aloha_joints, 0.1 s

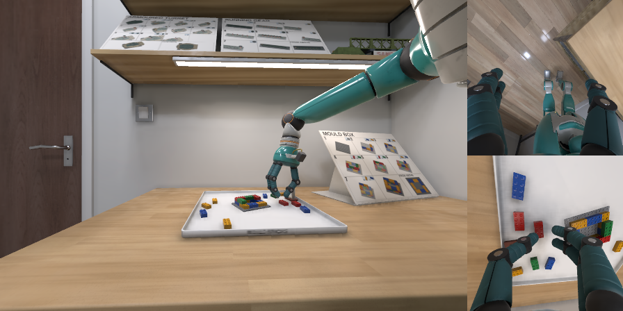R joints 100 120 -92 101 116 -67 -62, 397 -533 43, 9 16 -98, 50 84 18, 21, tips 0 -19 146, 12 19 147, -12 18 147. L joints 138 69 -84 103 -63 95 -26, 470 156 219, 0 0 -100, 0 -100 0, 126, tips 0 75 145, 12 -74 147, -12 -74 147. Torso joints 384. Base. Head -46 0. Camera 158 -65 161, 70 -72 0, -72 -70 0
[2.405, 1.212, -1.474, 1.804, -1.104, 1.660, -0.451, 1.00, 0.000, 0.075, 0.145, 0.012, -0.074, 0.147, -0.012, -0.074, 0.147, 1.744, 2.087, -1.600, 1.757, 2.027, -1.166, -1.079, 0.16, 0.000, -0.019, 0.146, 0.012, 0.019, 0.147, -0.012, 0.018, 0.147, 0.384, 0.000, 0.000, 0.000, -0.800, -0.001]

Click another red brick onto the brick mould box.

[2.405, 1.212, -1.474, 1.804, -1.104, 1.660, -0.451, 1.00, 0.000, 0.075, 0.145, 0.012, -0.074, 0.147, -0.012, -0.074, 0.147, 1.739, 2.074, -1.595, 1.776, 2.015, -1.152, -1.047, 0.17, 0.000, -0.019, 0.146, 0.012, 0.019, 0.147, -0.012, 0.019, 0.147, 0.384, 0.000, 0.000, -0.001, -0.798, -0.001]
